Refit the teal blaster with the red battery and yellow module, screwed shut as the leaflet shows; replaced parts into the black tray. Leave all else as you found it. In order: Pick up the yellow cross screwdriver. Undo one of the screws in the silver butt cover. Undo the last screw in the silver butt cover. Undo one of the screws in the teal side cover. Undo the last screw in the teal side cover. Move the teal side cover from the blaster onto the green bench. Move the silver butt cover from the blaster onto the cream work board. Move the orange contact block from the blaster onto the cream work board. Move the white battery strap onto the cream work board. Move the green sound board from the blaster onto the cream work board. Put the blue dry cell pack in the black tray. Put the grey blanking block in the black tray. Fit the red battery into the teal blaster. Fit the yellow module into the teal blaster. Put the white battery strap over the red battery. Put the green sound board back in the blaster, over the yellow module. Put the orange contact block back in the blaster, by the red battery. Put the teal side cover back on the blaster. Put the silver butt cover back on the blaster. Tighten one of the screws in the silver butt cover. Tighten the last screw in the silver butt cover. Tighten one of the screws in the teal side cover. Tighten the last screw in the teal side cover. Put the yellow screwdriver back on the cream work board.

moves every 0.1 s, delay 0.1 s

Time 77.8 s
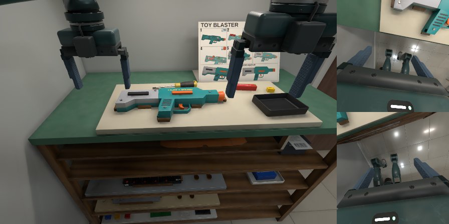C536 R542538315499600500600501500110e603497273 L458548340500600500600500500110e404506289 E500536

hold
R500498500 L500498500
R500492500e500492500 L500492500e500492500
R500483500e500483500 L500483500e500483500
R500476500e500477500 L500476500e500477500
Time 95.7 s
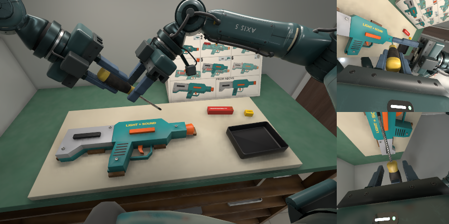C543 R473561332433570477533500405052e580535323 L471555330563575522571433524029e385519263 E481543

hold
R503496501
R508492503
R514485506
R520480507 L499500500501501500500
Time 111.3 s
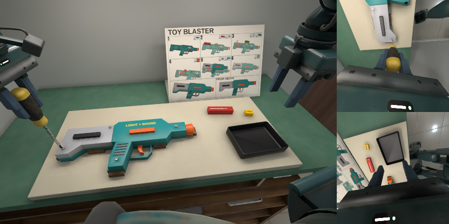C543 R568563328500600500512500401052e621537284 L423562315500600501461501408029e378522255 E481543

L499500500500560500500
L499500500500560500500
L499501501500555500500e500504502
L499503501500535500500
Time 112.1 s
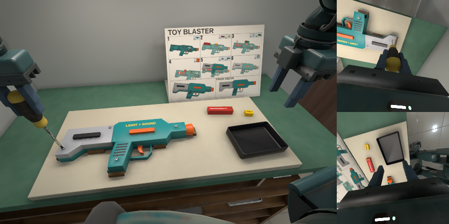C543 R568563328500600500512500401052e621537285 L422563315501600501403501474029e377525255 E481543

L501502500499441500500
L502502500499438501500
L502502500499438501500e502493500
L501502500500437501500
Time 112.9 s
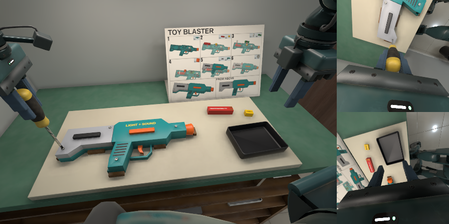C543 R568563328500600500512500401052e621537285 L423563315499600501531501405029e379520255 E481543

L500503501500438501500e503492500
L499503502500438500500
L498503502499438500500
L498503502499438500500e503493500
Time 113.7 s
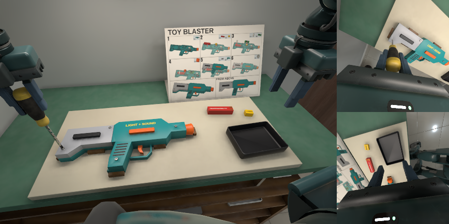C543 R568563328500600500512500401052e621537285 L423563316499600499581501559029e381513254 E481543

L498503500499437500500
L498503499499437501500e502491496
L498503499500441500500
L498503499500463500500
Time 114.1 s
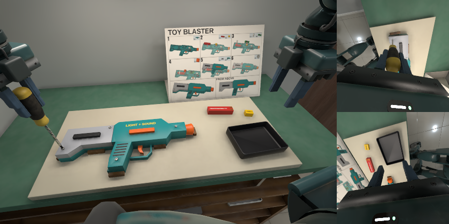C543 R568563328500600500512500401052e621537285 L422563316500600499504501600029e382510253 E481543

L499503499500485500500
hold
hold
L499499500
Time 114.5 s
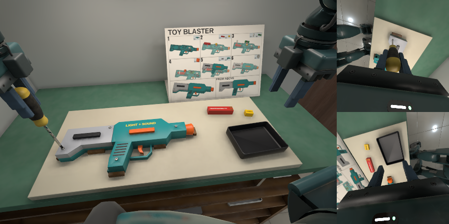C543 R568563328500600500512500401052e621537285 L422563316501600500482500598029e381509252 E481543

L499497500499504500500
L500496501499524501500
L501498501500546501500e501503504
L502499501500558500500
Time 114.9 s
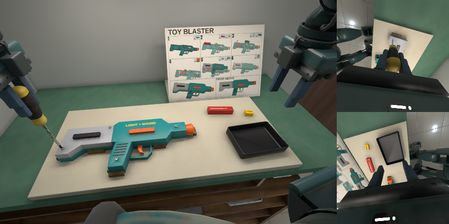C543 R568563328500600500512500401052e621537285 L422562316500600499495501600029e382510253 E481543

L502500500500560500500
L502500500500560500500e498507503
L501500500500560500500
L501499500500560500500
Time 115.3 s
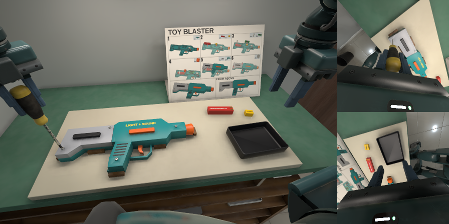C543 R568563328500600500512500401052e621537284 L423562316499600499579501561029e381514254 E481543

L501500499499560500500e499507502
L501500498499559500500
L502500498500560500500e498505500
L501500498500560500500
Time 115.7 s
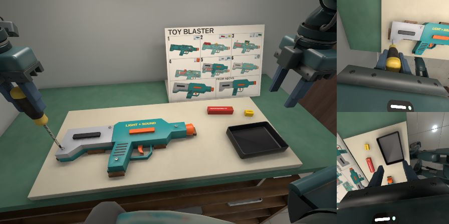C543 R568563328500600500512500401052e621537284 L423562316499600499599501489029e381516255 E481543

L500500499500560500500
L500500499500560500500e498506500
L499500499500560500500
L499499498500560500500
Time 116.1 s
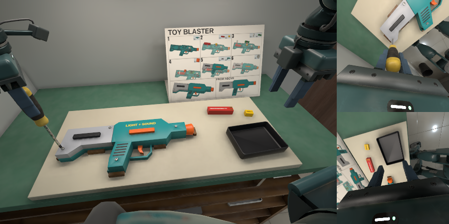C543 R568563328500600500512500401052e621537284 L423562315499600500545501411029e379519255 E481543

L499500498500560500500e497507499
L499500499500560500500
L499500499500560500500
L498500500500560500500e499506501
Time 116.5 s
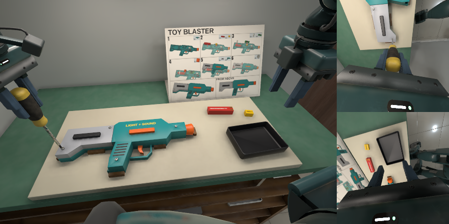C543 R568563328500600500512500401052e621537284 L423562315499600501461500408029e378523255 E481543

L498500501500560500500
L498500501500560500500e500503501
L499501500500556500500
L499503500500536500500
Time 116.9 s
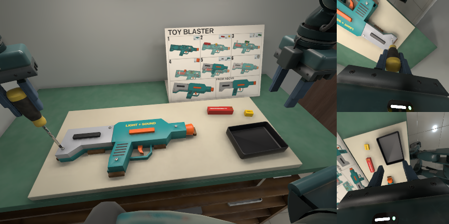C543 R568563328500600500512500401052e621537284 L422562315500600500404500471029e378525255 E481543

L500505500500511500500
L500505500500483500500
L500504499499462500500
L501503499499448500500e501493499
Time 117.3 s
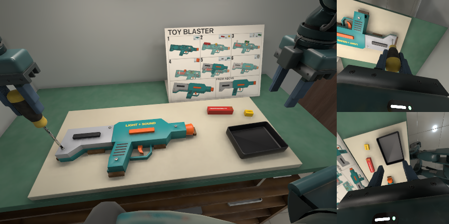C543 R568563328500600500512500401052e621537285 L422563315501600501403501474029e377526255 E481543

L501503499500441501500
L501503500500438501500
L501503501499438500500e502495501
L501503501499437500500
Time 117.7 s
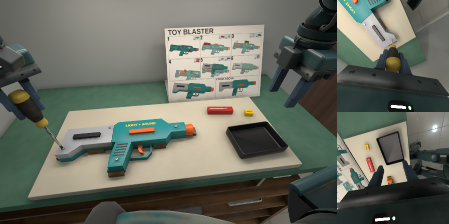C543 R568563328500600500512500401052e621537285 L423563315500600501455501411029e378523255 E481543

L501503501500438501500
L500503501500438501500e503492501
L500503502499438500500
L499503502499437500500
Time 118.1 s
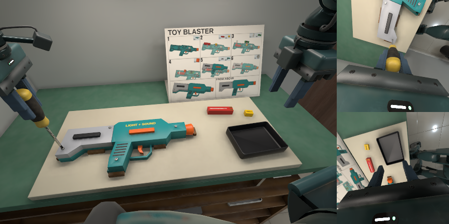C543 R568563328500600500512500401052e621537285 L423563315499600501530501405029e379521255 E481543

L499503501500437501500e503492500
L499503501500437501500
L499503501499438501500
L498503502499438500500e503492500
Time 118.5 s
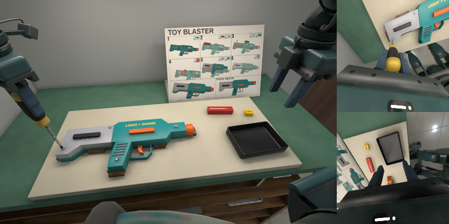C543 R568563328500600500512500401052e621537285 L423563316499600500594501465029e380518255 E481543

L498502501499437500500
L498502500500438501500
L498502500500437501500e502492498
L497502500499437500500
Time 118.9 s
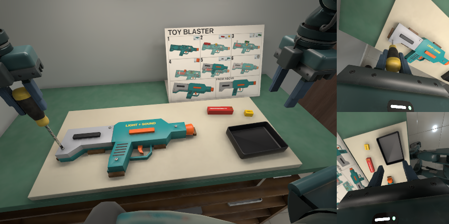C543 R568563328500600500512500401052e621537284 L423563316499600499587501550029e381515255 E481543

L497502500499438500500
L498502499499438500500e502491496
L498502499500441501500
L499502499500462501500
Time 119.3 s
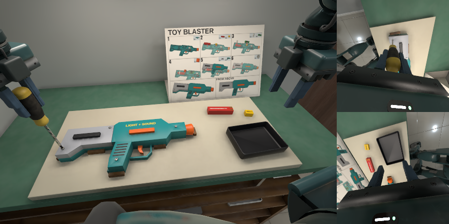C543 R568563328500600500512500401052e621537285 L422563316501600499504501600029e381511253 E481543

hold
hold
L499502500500499500500
hold
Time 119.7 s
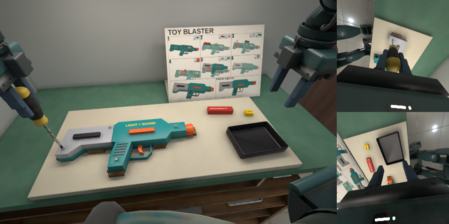C543 R568563328500600500512500401052e621537285 L422563316501600499482501598029e381510252 E481543

L500499500
L500496500499503501500
L500495500500524501500
L501497500500546500500e500503503
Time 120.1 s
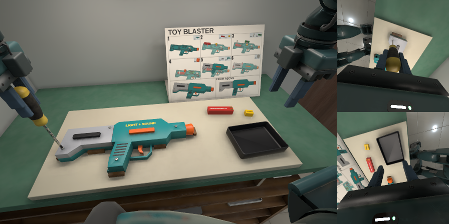C543 R568563328500600500512500401052e621537284 L422562316500600499487501599029e382510253 E481543

L501500500500558500500
L502500501500560500500
L501500500500560500500e499507504
L501500500499560500500
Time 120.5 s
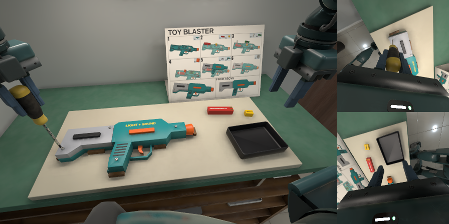C543 R568563328500600500512500401052e621537284 L422562316500600499556501583029e381513254 E481543

L501500499500560500500
L502500499500560500500e499507502
L501500499500560500500
L501500499500560501500
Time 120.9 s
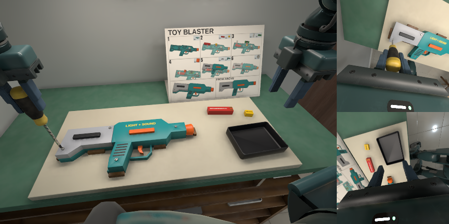C543 R568563328500600500512500401052e621537284 L423562316499600499600501499029e380517255 E481543

L501500499500559500500e498505500
L500500499500560500500
L500500498500561500500
L500500498499560500500e498506500
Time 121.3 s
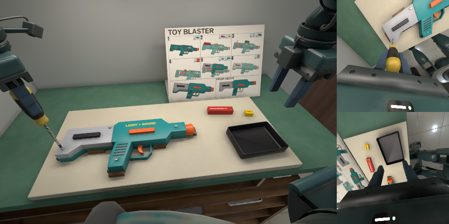C543 R568563328500600500512500401052e621537284 L423562316499600500564501423029e379520255 E481543

L499500499500560500500
L499499499500561500500
L499500499500561500500e498506500
L499500499500560500500
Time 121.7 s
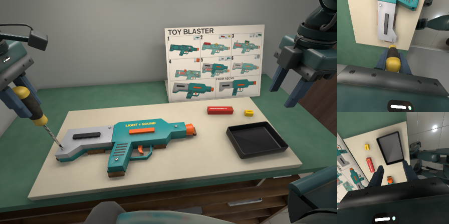C543 R568563328500600500512500401052e621537284 L423562315499600501481500402029e378522255 E481543

L499500500500559500500
L498500500500559500500e499505500
L498500501500560500500
L499500500500557500500
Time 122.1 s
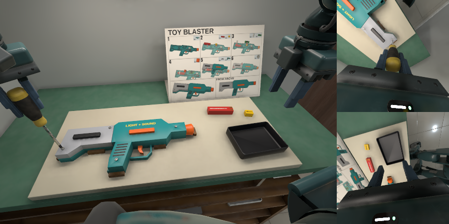C543 R568563328500600500512500401052e621537284 L422562315500600501419500441029e378524256 E481543

L499503500500536500500
L500506500500510500500
L500505500500483500500e499498498
L500503499500462500500e500494498
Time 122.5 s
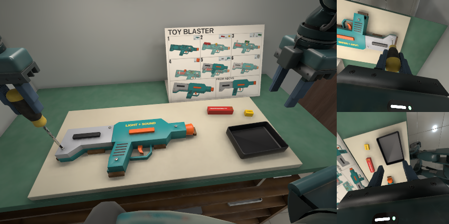C543 R568563328500600500512500401052e621537285 L422563315501600501401501487029e378526256 E481543

L501502500500448500500
L501502500499441501500
L501502500499438501500e502493500
L501502500500437501500
